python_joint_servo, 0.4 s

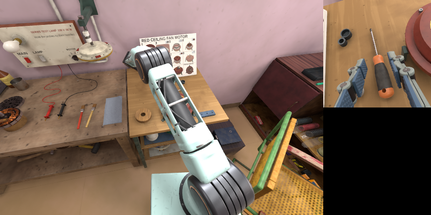R joints -26 63 -2 59 -42 76 -58, 657 80 92, 12 -69 -72, -98 -17 -1, 43. Torso joints 419. Base. Camera -4 133 669, 62 -2 -78, -4 -100 0
arm.servo_j([-0.448, 1.097, -0.035, 1.030, -0.739, 1.328, -1.011])
arm.gripper.move(0.043)
torso.move(0.419)
base.move(0.000, 0.000, 0.000)

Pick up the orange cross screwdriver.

arm.servo_j([-0.457, 1.125, -0.041, 1.038, -0.759, 1.299, -1.012])
